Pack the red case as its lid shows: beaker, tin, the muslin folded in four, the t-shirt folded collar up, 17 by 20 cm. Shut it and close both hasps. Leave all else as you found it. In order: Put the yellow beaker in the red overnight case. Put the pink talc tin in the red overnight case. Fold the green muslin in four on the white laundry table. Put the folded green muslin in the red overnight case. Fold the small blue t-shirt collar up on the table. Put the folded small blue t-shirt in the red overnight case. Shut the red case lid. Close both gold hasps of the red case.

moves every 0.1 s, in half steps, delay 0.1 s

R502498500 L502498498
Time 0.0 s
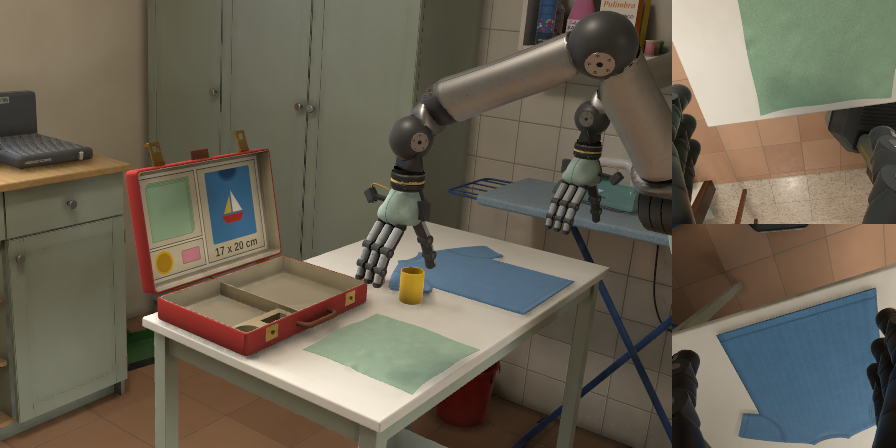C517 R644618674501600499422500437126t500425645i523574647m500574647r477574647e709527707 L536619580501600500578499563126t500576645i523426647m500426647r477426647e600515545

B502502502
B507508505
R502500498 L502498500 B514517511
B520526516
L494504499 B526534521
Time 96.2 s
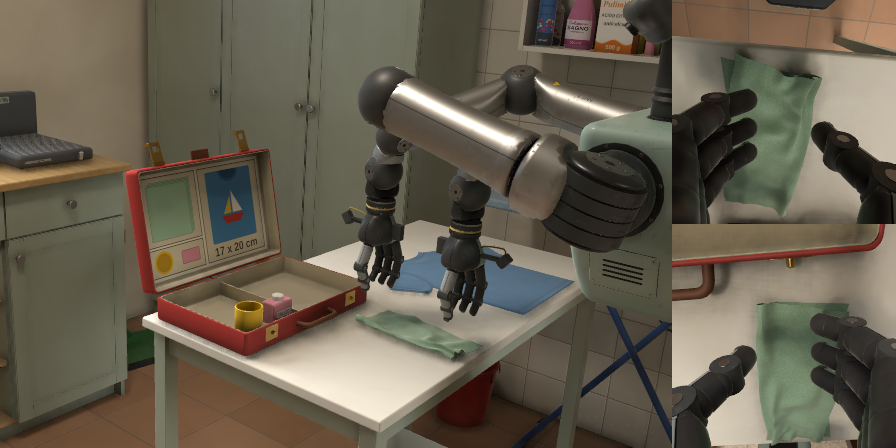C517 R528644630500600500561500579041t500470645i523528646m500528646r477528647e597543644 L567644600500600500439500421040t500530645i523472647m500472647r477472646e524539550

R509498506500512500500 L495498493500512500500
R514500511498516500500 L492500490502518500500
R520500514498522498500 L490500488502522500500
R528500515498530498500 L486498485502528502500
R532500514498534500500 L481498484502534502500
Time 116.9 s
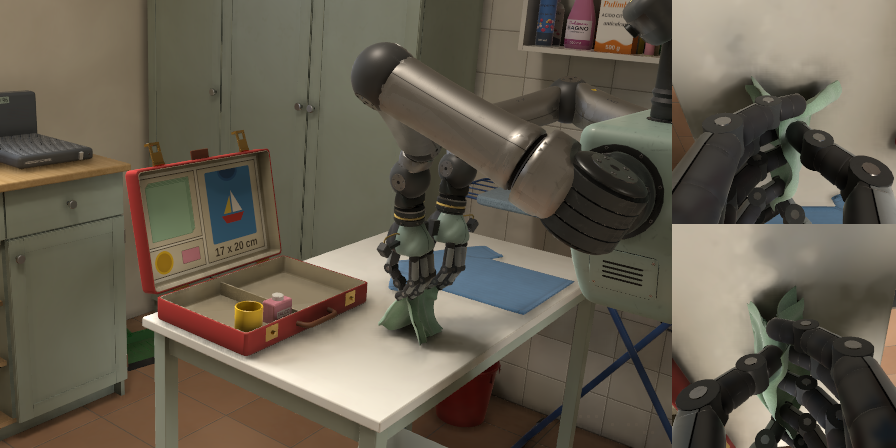C517 R559637626491599491573501431001t500491643i523497644m500510647r477498645e628545667 L544637610508599509427500569001t500510643i523506644m500492647r477499645e521528539

R487440492500504500500e492458486 L487440494502504500500
R481442490502504500500e488464486 L479442492
R472446489504504503500e482454478 L469446490504504503500
R466452486505506505500e477452473 L464452487505504505500
R461458482507506505500 L458458484505504505500
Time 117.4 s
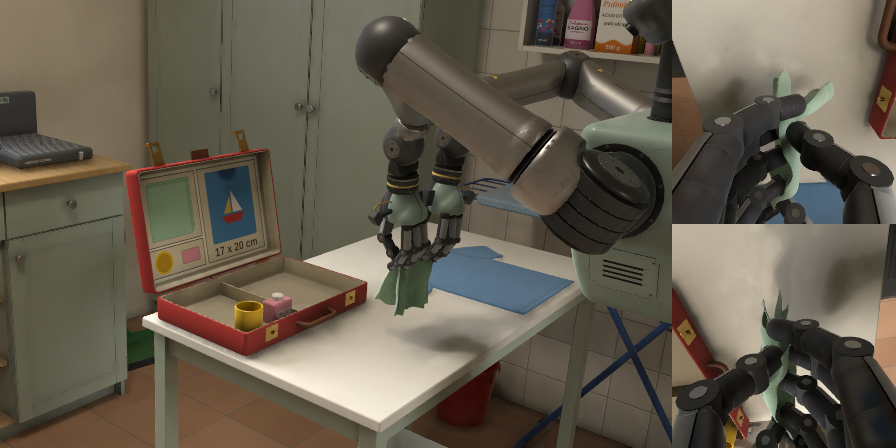C517 R553623623489599494570504428001t500491643i523497644m500510647r477498645e625533662 L538623608506599511430496571001t500510643i523506644m500492647r477499645e521519531

R457462482507506505500 L454462483507504507500
R452466483507506507500 L450468485507506507500
R450470483507506507500 L448472484507506505500
R450476483507506505500 L446476484505504505500
R448480482505506505500 L444480483505504505500
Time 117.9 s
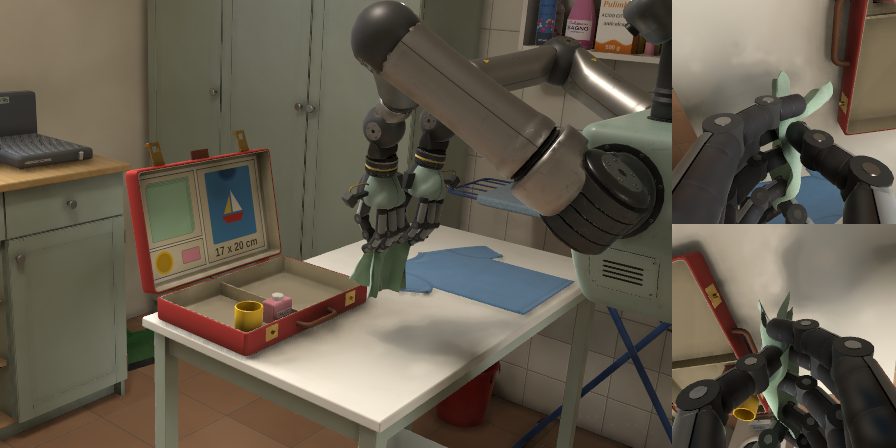C517 R540614619483599501565512425001t500491643i523497644m500510647r477498645e615528654 L524614604502599517434488574001t500510643i523506644m500492647r477499645e519515521

R446482484505506505500 L444482483505504505500
R446484484505504505500 L444484485505504505500
R446486484507504505500 L444486485505504505500
R446488484507504505500e459492458 L444490485505504505500
R454492487505504505500e464494463 L450492487505502505500e484516479
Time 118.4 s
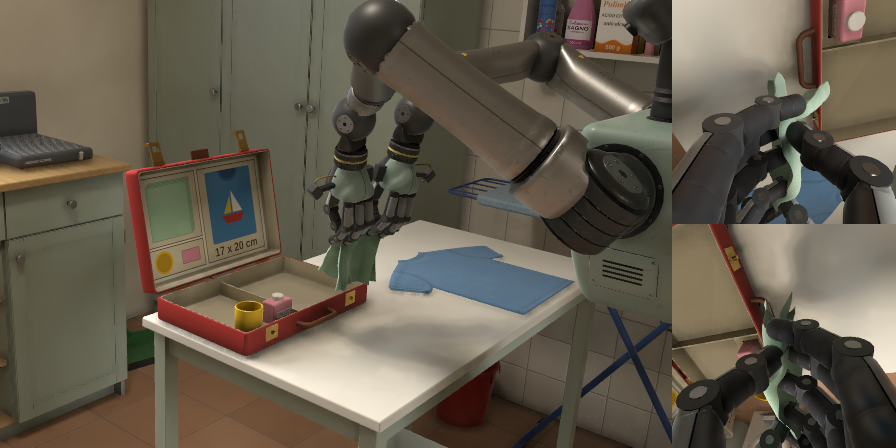C517 R525611614480598507561518423001t500491643i523497644m500510647r477498645e604526643 L508611601498598521437482576001t500510643i523506644m500492647r477499645e516515512

R461494489503504505500 L459494488504502503500e483518485
R473496493 L471498491502502502500
R482498497502502502500 L481498494502502502500
R492498499
hold
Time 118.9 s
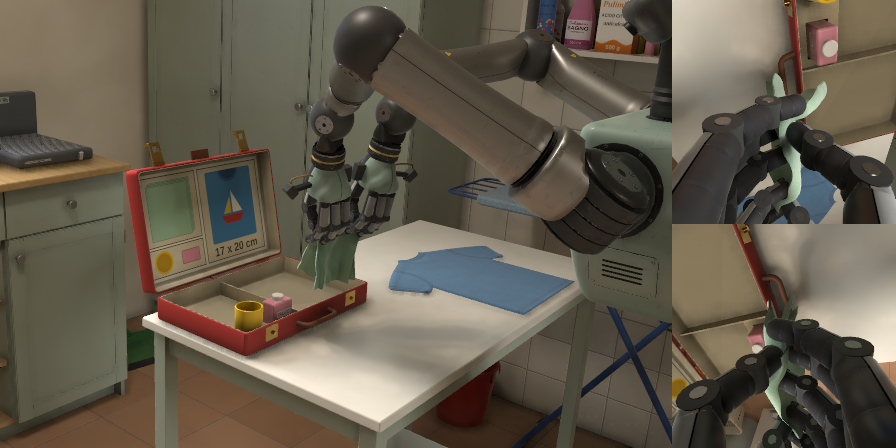C517 R517610612478597509559521422001t500491643i523497644m500510647r477498646e599525638 L500610599497597524439479576001t500510643i523506644m500492647r477499645e514517509

hold
L502498500
hold
hold
R504498501 L504498501
R506498503
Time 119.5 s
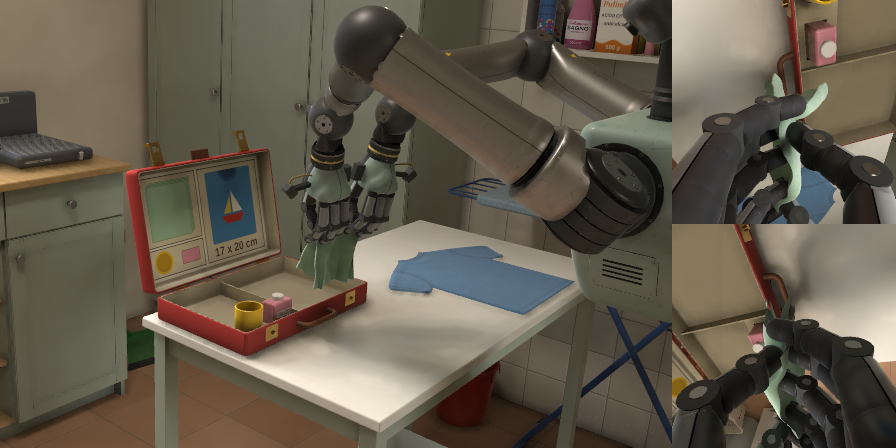C517 R517610612478597509559521422001t500491643i523497644m500510647r477498646e599525638 L500610599497597524439479576001t500510643i523506644m500492647r477499645e514517509

L504498501
hold
hold
hold
hold
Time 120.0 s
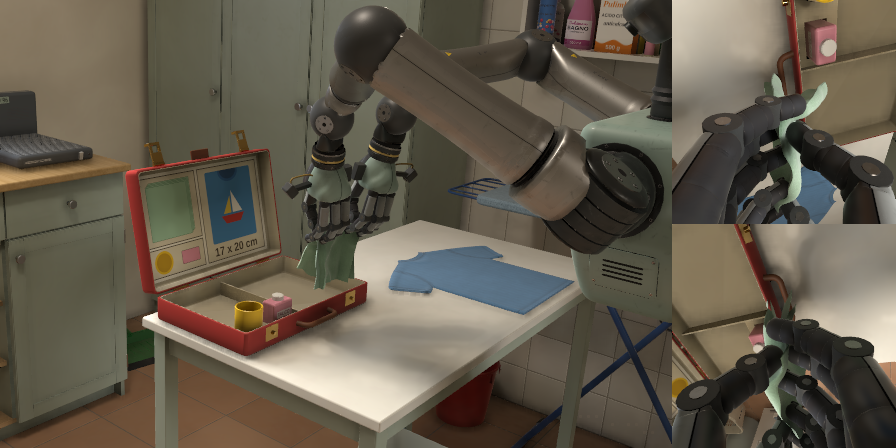C517 R517610612478597509559521422001t500491643i523497644m500510647r477498646e599525638 L500610599497597524439479576001t500510643i523506644m500492647r477499645e514517509

hold
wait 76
B501499501
B507496505
B516491511
B526486518
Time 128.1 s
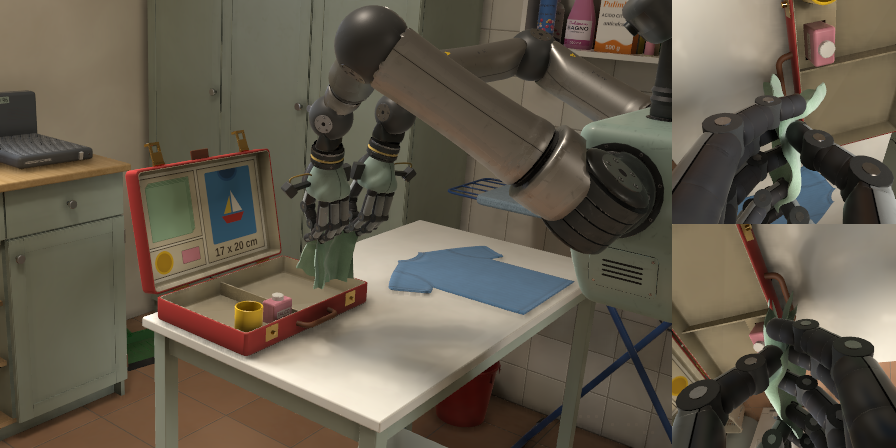C517 R515610613477597509561521423001t500491643i523497644m500510647r477498646e596525641 L498610599496597524438479575001t500510643i523506644m500492647r477499645e513517511

B534481523
B541477528
B546475532
B549474534
B549473534
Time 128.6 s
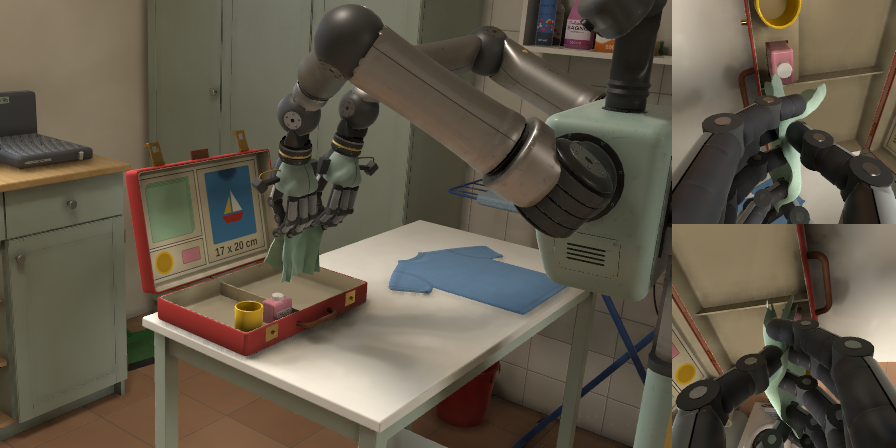C517 R495610624477597506569521430001t500491643i523497644m500510647r477498646e573525659 L480610608494597523430479568001t500510643i523506644m500492647r477499645e505517521

B548474533
B544476531
B537480526
B530483521
Ri500499500 B521488515
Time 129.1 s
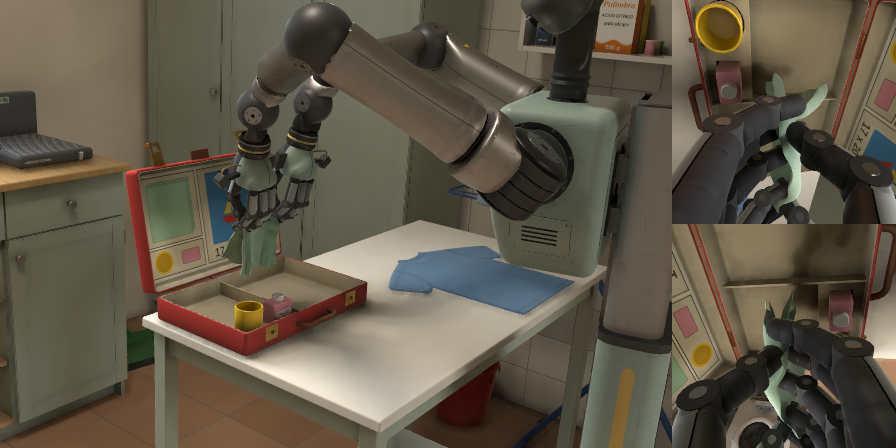C517 R475611631476597503576521438001t500491643i523497644m500510647r477498646e549525675 L462611614492597522423480560001t500510643i523506644m500492647r477499645e496517529

B512493508
hold
hold
hold
hold
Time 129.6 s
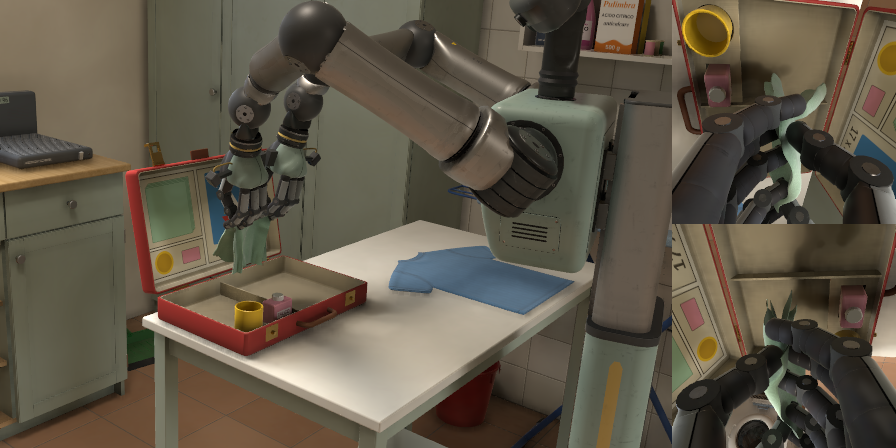C517 R473610631476597503576521439001t500491643i523496643m500510647r477498646e546525677 L460610614491597522422479559001t500510643i523506644m500492647r477499645e495517530

hold
hold
hold
hold
hold
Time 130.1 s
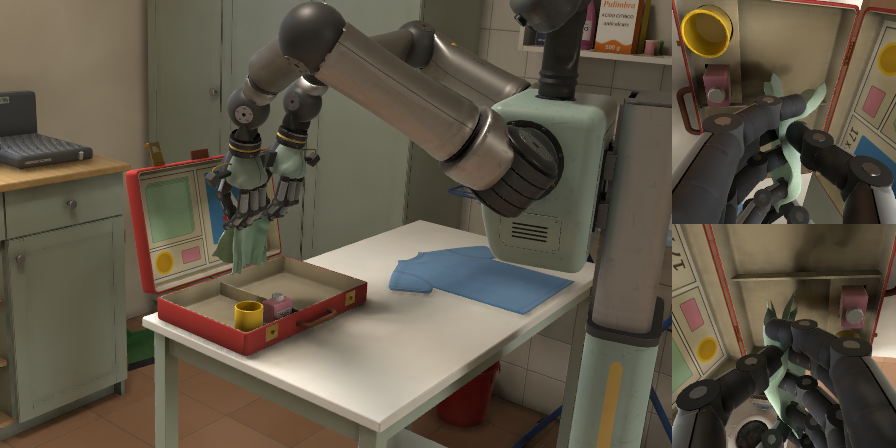C517 R473610632476597503577521439001t500491643i523496643m500510647r477498646e546525676 L459610614491597522422479559001t500510643i523506644m500492647r477499645e494517531

hold
hold
hold
hold
hold
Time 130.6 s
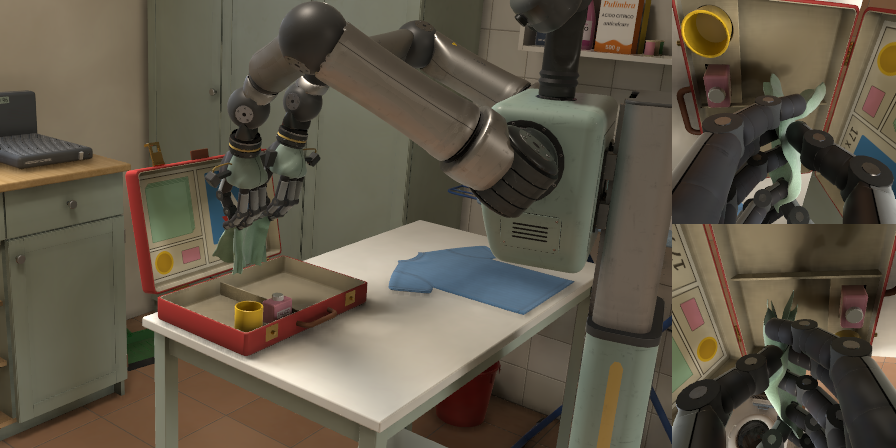C517 R473610632476597503576521439001t500491643i523496643m500510647r477498646e546525676 L459610614491597522422479559001t500510643i523506644m500492647r477499645e494517531

hold
hold
hold
hold
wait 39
R496500501 L496498501
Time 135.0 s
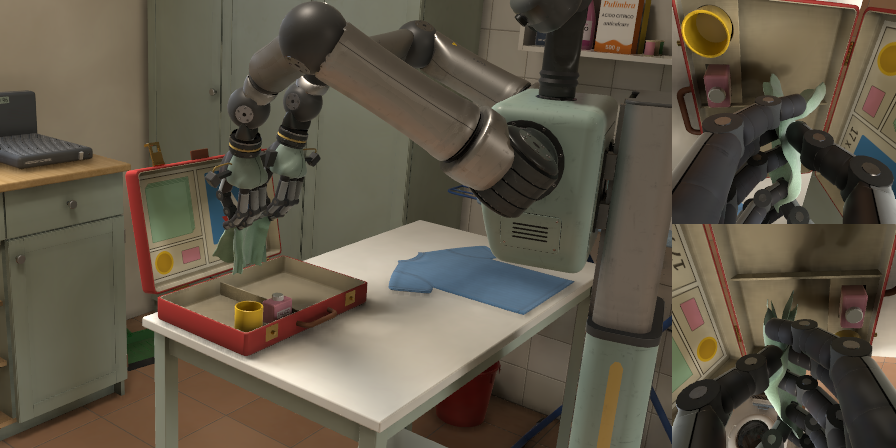C517 R473610632476597503577521439001t500491643i523496643m500510647r477498646e546525676 L459610614491597522422479559001t500510643i523506644m500492647r477499645e494517531

R487500502 L487498502
R481500505 L479500502
R473500505 L473502503
R466502506 L464504506e488520518
R460506507 L460506507e484530519
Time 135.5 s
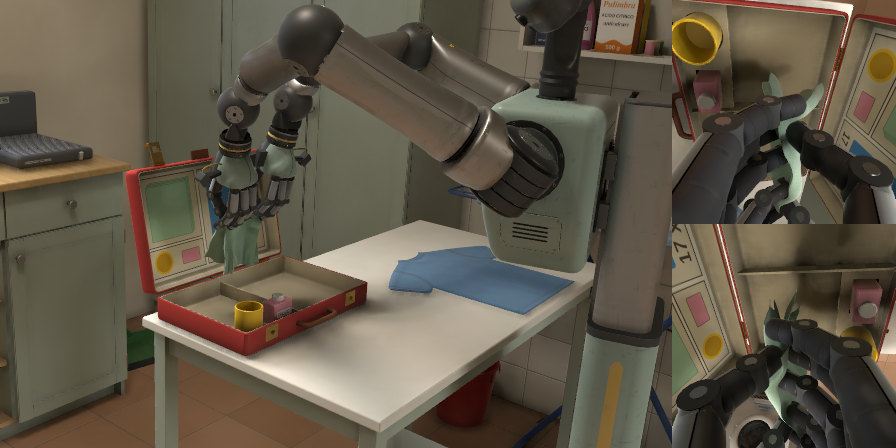C517 R466611632476597503577520439001t500491643i523496643m500510647r477498646e543527672 L453611615491597522422479559001t500510643i523506644m500492647r477499645e493519533

R457508510 L458508506
R457512510 L458512508
R463514513 L461514513
R466518518 L465520514
R470524519 L469526515
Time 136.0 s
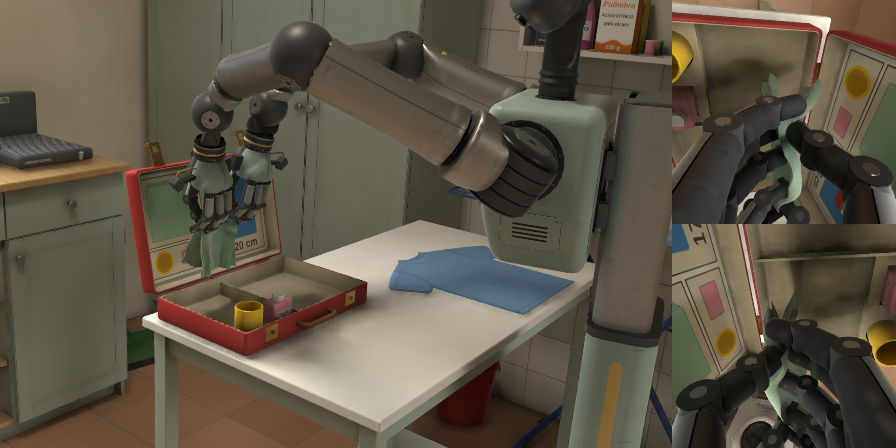C517 R454615635477597503577520439001t500491643i523496643m500510647r477498646e538532665 L441615618492597522422480559001t500510643i523506644m500492647r477499645e490525541

R474532518 L475530516
R479536516 L479536512e487544526
R485538514 L484540511
R490542508 L489542506
R497544507 L495542505
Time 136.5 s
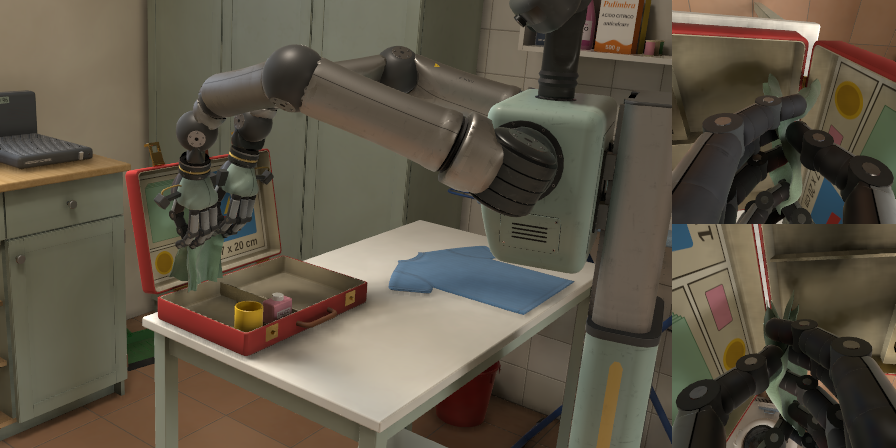C517 R448626638477597503577520439001t500491643i523496643m500510647r477499646e535540661 L435626621492597522422480559001t500510643i523506644m500492647r477499645e488534547

R501538504 L500538502
R504532503502500500500 L502530500
R504522503 L502522500
R504514501 L502516498
R504506503
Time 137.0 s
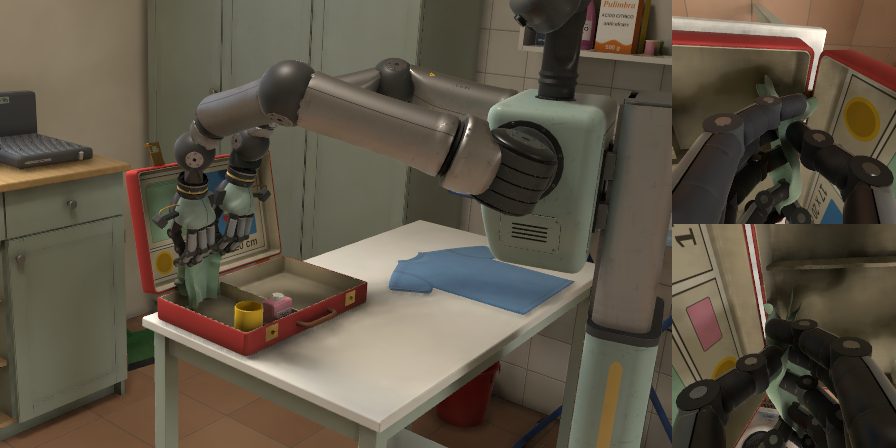C517 R448634639477597503577521439001t500491643i523496643m500510647r477499646e534545661 L434634622491597522422479559001t500510643i523506644m500492647r477499645e486539548

R504502503
hold
L502498500
hold
hold
hold
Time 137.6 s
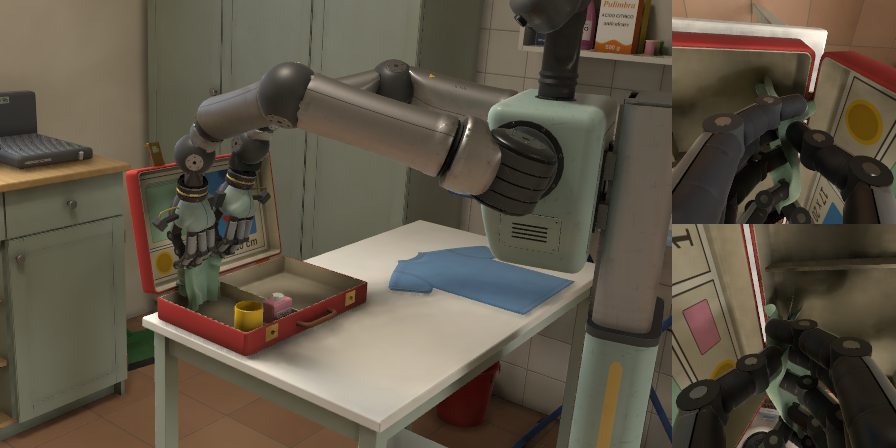C517 R448635639477597504577521439001t500491643i523496643m500510647r477499646e534545661 L434635622491597522422479559001t500510643i523506644m500492647r477499645e486540548

R504496501
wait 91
R504502501 L504502499
R504506501 L504506499
R506512499 L505510497
R509516498 L505514497
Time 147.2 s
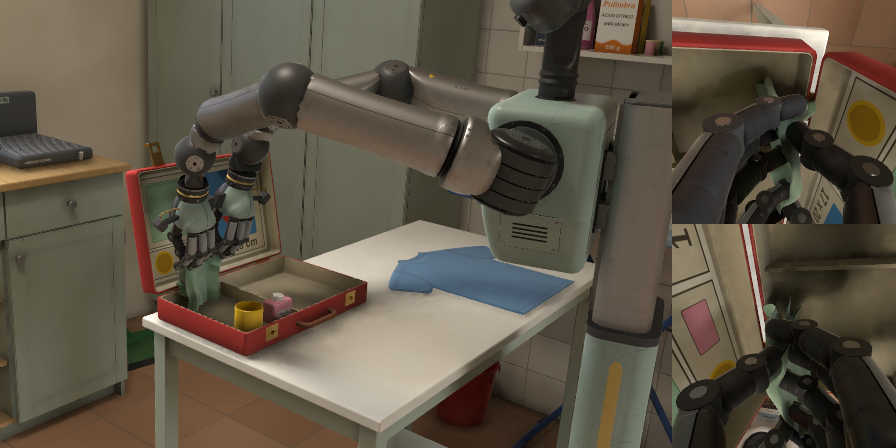C517 R448635639477597504577521439001t500491643i523496643m500510647r477499646e534546661 L435636622491597523422479559001t500510643i523506644m500492647r477499645e486540548

R511518496 L509518494
R513520494 L514520492
R518520491 L516520489
R518518489 L517518487
R521518488 L519518485
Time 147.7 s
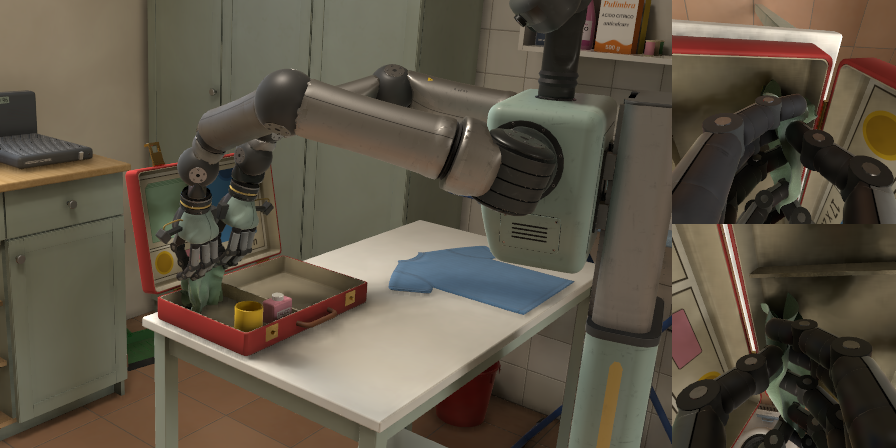C517 R450641637476597504577521439001t500491643i523496643m500510647r477499646e534548663 L437641620491597523422479559001t500510643i523506644m500492647r477499645e485542545

R521518488 L519516485
R520516490 L519516487
R521516488498500500500 L519516487
R521516488 L519516485498500500500
R521514488498500500500 L519514483
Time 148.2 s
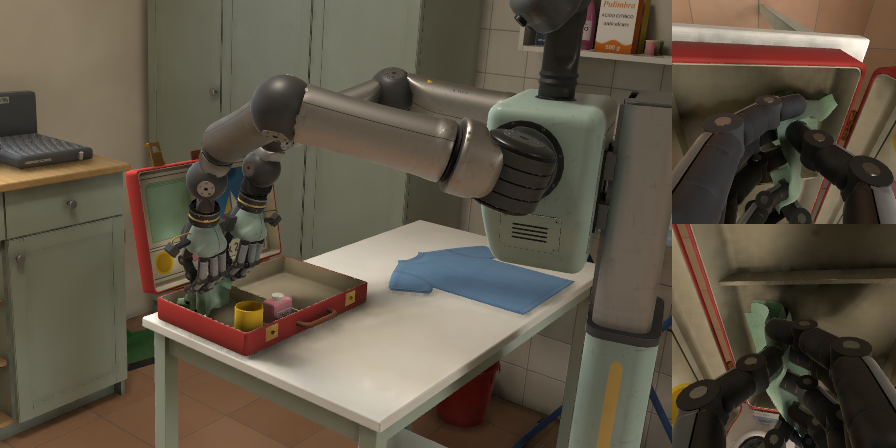C517 R455646633477597503577520439001t500491643i523496643m500510647r477499646e534550665 L442646616491597523422479559001t500510643i523506644m500492647r477499645e484544540

R521514488e498502498 L519514483498500498500
R521514488498502498500e498506498 L519512485
R523512488e498510500 L519512485
R523514488498500498500e500510502 L521514486498500500500
R518512489 L519512487
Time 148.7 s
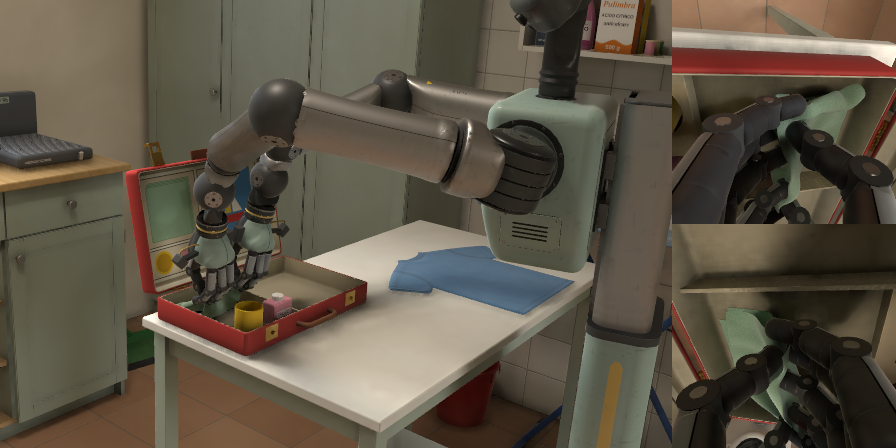C517 R460650629478598502577519439001t500491643i523496643m500510647r477499646e534551666 L446650612492597522422481559001t500510643i523506644m500492647r477499645e484545536

R516508493 L514508488498500498500
R514506492498500500500 L512506490
R511504496 L509504494
L507502497
hold
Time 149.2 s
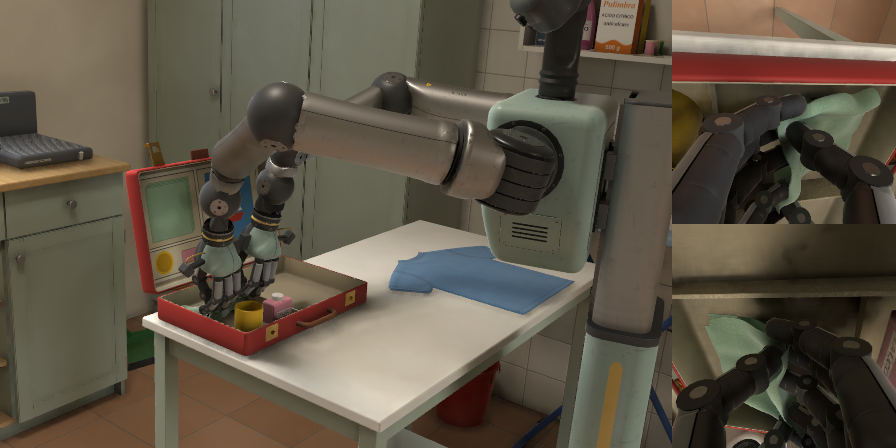C517 R463653627479598501577518439001t500491643i523496643m500510647r477499646e534552667 L449653610493598521422482560001t500510643i523506644m500492647r477499645e484546534

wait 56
R504498501
R504500499t500505498i500503501m500494498r500498499 L502498498t500494497i500497500m500506497r500500499
R506502499t500495500i500514503m500504499r500510501 L505500497t500503500i500485502m500496499r500490501
Rt500485502i500523503m500513500r500520501 L504502499t500513502i500475503m500486500r500480502
R504500501t500483502i500525502m500515500r500524500 Lt500516502i500472503m500484500r500483501
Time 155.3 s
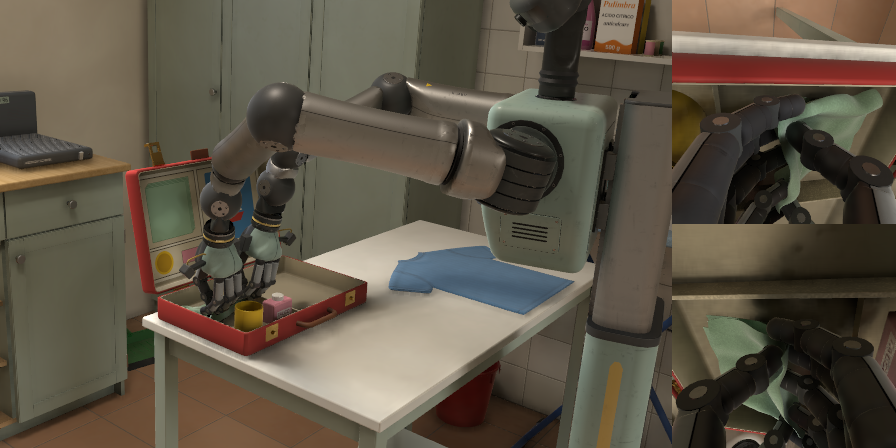C517 R463653627479598501577518439003t500490643i523503645m500510646r477503646e534552667 L450653609493598521422482560002t500511643i523500645m500491646r477495645e483546534

Rt500485502i500517501r500519500 Lt500515501i500480501m500485500r500483501
Ri500510500m500507500 Lt500509500m500492500e499508506
Rt500496500 Lt500504500i500495500e498514502
R502494500 L502496498m500499500
R504490501 L502492498
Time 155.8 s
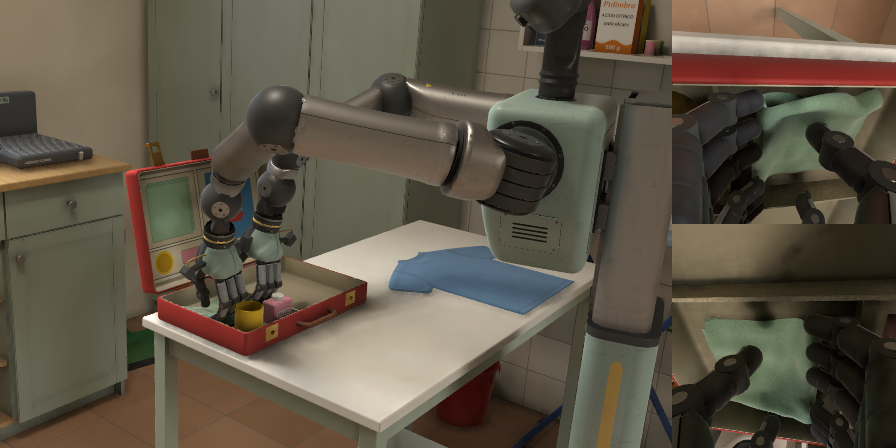C517 R463653627479598501577518439033t500474645i523524646m500525647r477525647e534552667 L450653610494598521422482560033t500526645i523476647m500475647r477475647e483547533

R506488499 L504486499
R508480500 L507478497
R511472498 L507472493
R514462499 L508462489
R516452501 L505452487
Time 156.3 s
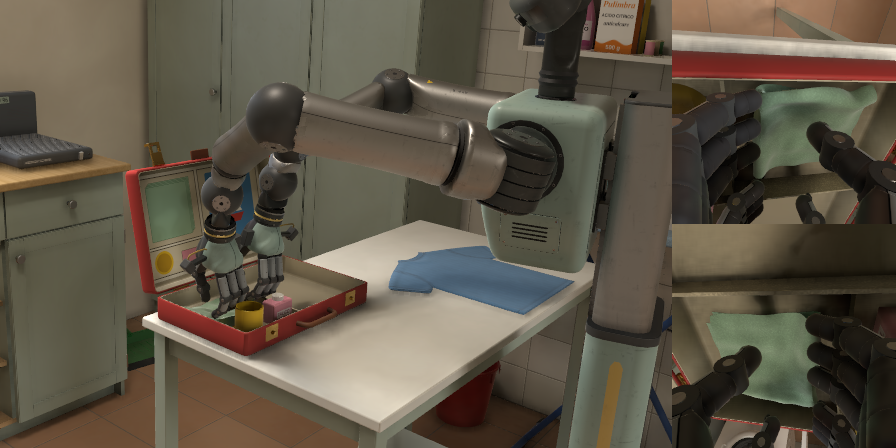C517 R465648626479598501577518439034t500474645i523525646m500525647r477525647e535548669 L450649608493598521422482560034t500526645i523475647m500475647r477475647e484544530

R519442506 L501440486
R521438508 L501436484
R522442510 L501442484
R522450512 L499450486
R520464512 L502462490
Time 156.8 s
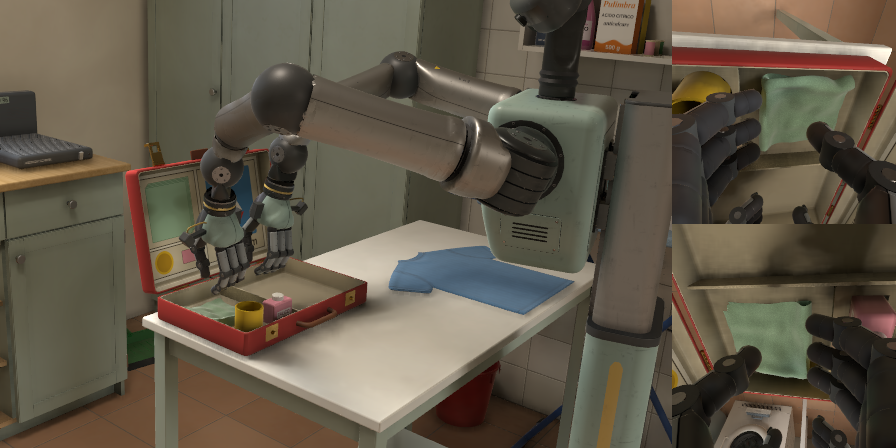C517 R469633628478598501577518439034t500474645i523525646m500525647r477525647e539539675 L450634604493598521422482560034t500526645i523475647m500475647r477475647e486536524

R517474509 L501472494
R509484506 L503486496
hold
hold
L502498500
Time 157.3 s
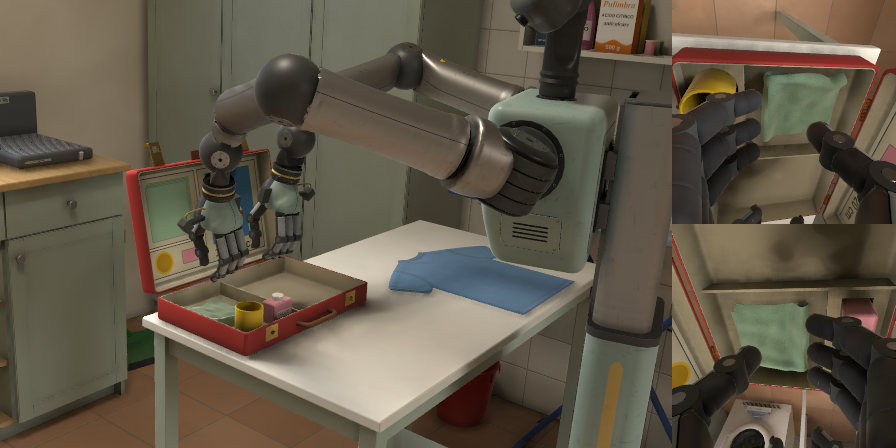C517 R472629630478598501577518439034t500474645i523525646m500525647r477525647e541537676 L450629602493598521422482560034t500526645i523475647m500475647r477475647e487535523

hold
B498496498
B494488495
B490478492
R509496508 B486470489
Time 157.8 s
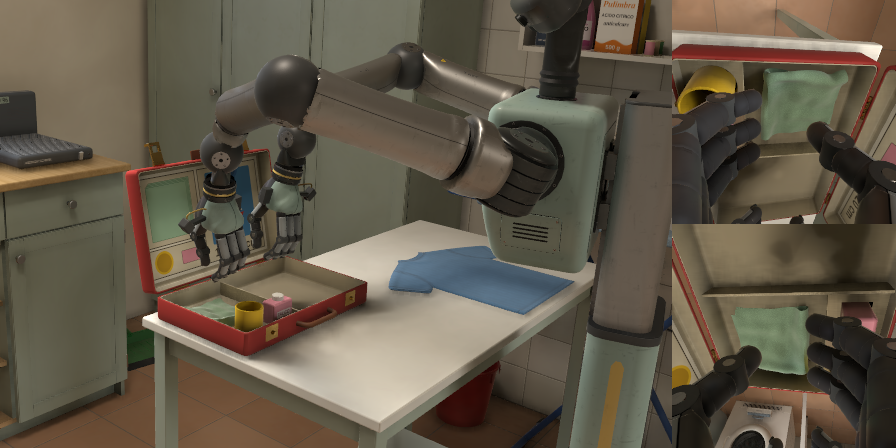C517 R473629632479598502577518438034t500474645i523525646m500525647r477525647e543537678 L451629604494598521422482560034t500526645i523475647m500475647r477475647e489535525

B482462485
B478456482
B475450481
B473446479
B472442477
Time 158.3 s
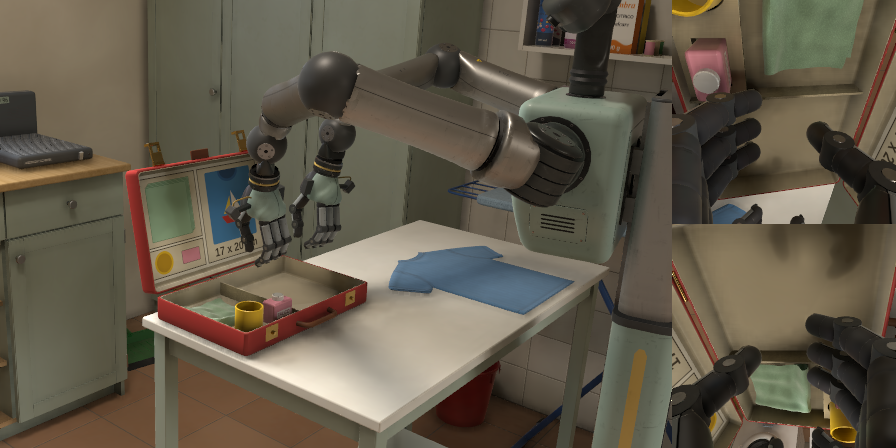C517 R498629658479598503572518433034t500474645i523525646m500525647r477525647e575537702 L475629632495598521426482565034t500526645i523475647m500475647r477475647e509535553

B470440476
B469438475
B470439476
B471441477
B472443477
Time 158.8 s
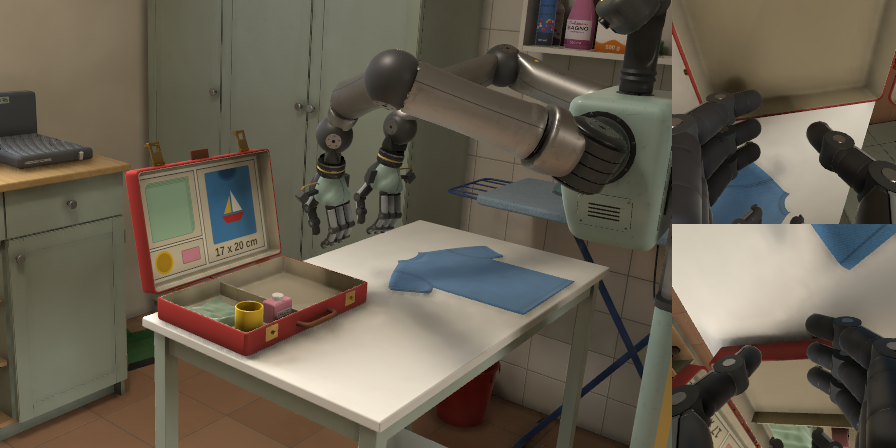C517 R535629691479598505566518427034t500474645i523525646m500525647r477525647e614537728 L509629667497598521433482572034t500526645i523475647m500475647r477475647e535535585

B474447478
B476452481
B479459484
B483466487
B488474490
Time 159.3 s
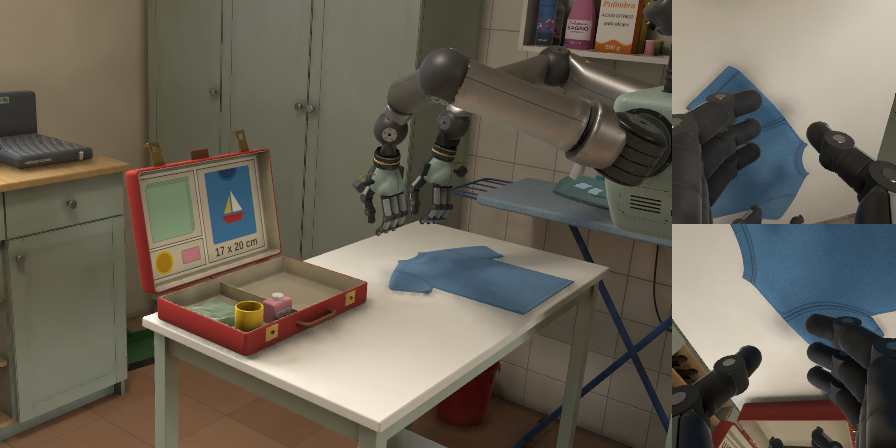C517 R566629715479598506561518422034t500474645i523525646m500525647r477525647e646537744 L538629693498598521438482576034t500526645i523475647m500475647r477475647e557535608

B492482493
B496491496
hold
hold
hold
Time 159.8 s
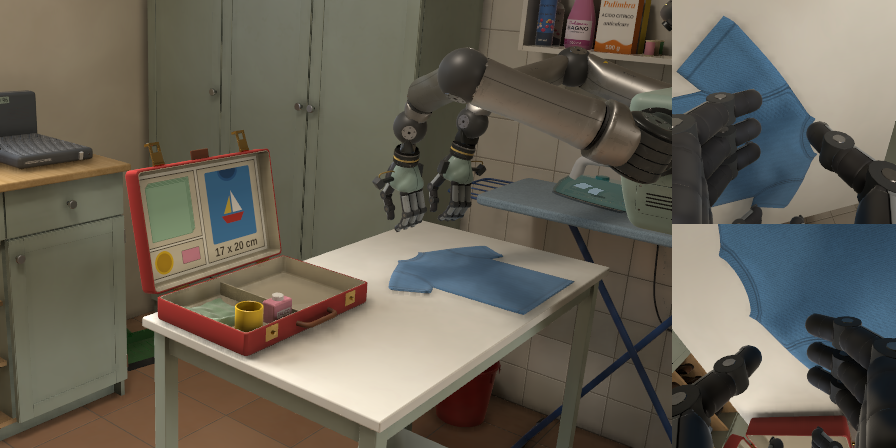C517 R573629720479598506559518421034t500474645i523525646m500525647r477525647e652537747 L545629699499598521439482577034t500526645i523475647m500475647r477475647e561535612

hold
hold
hold
hold
hold
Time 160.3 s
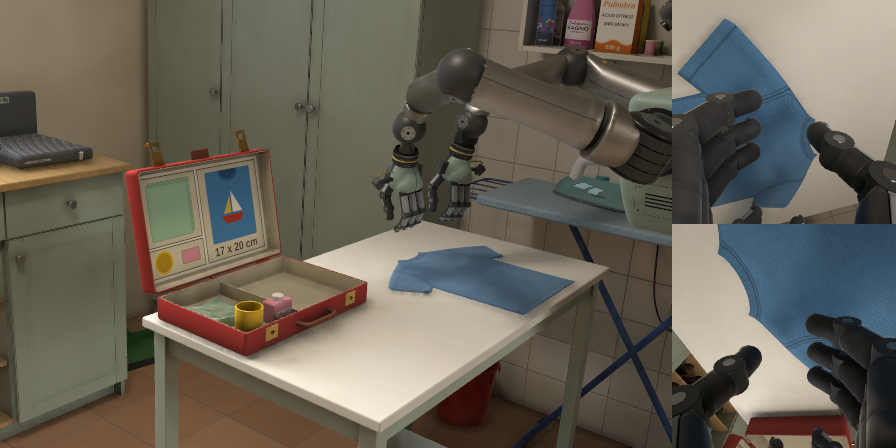C517 R573629720479598507559518421034t500474645i523525646m500525647r477525647e652537747 L545629698499598522439482577034t500526645i523475647m500475647r477475647e561535612

R509500496500496498500t500502500i500498500m500498500r500498500 L502500498500494500500t500499500i500501500r500501500
R516500489501490496500t500503500i500499500 L505502497498490498500m500501500
R522500482501484494500t500501500m500499500r500499500 L505504495499484496500
R527504477501478492500t500503500i500499500m500498500r500499500 L503506494497478495500
R532506469502472488500t500500501m500499500 L503510493497470495500
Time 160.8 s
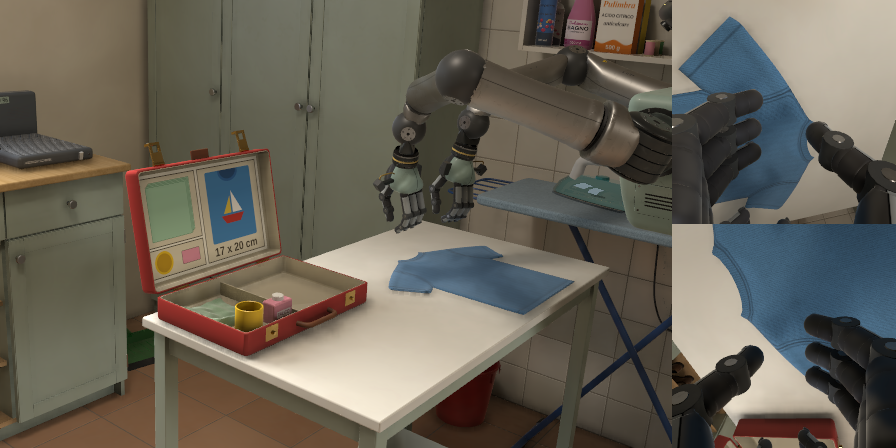C517 R576629717482598506567516427030t500475645i523524646m500524647r477523647e652536747 L545630697499598521432484571033t500526645i523476647m500476647r477476647e561536612

R537508464501466486500t500499500 L504512491497466493500
R538508460500464488500t500499500 L504512489495464493500
R538508460500464488500 L502512490495464493500
R538508460500464488500 L503512493495464493500
R536510460500464490500 L504512491497464495500
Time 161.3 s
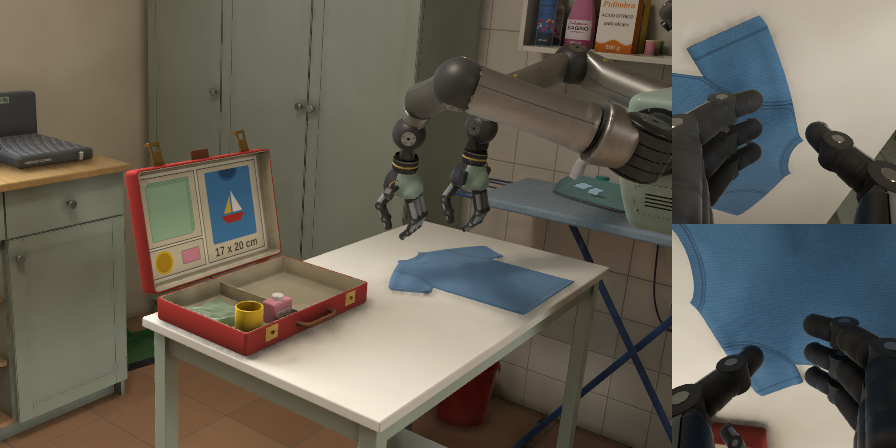C517 R585632708491600503586509450030t500475645i523523646m500523647r477523646e650535744 L546633695499599517413491549032t500526645i523476647m500476647r477476647e560539612

R534510458500464492500 L504512491497462495500
R534510458498464491500 L504512491495464495500
R534510458499464494500 L504512491495464495500
R534512458499464496500e491496484 L504512491497464495500e499510508
R532512457498462498500 L504512491497464495500e500506510
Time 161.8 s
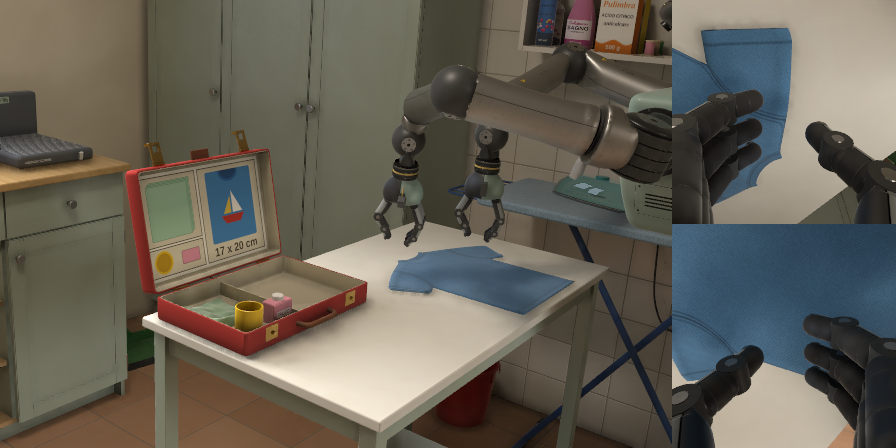C517 R595635696499600501599501485030t500475645i523523646m500523647r477523646e648534740 L546638692499599512401498513032t500526645i523476647m500476647r477476647e559543613

R532512459500464498500 L504512489495464495500e500510512
R530514457500464498500 L504512491494464497500
R529514455500462500500 L504512491496462497500
R529514455500462500500 L504512491496462497500
R527514454500462500500 L504512491496464497500
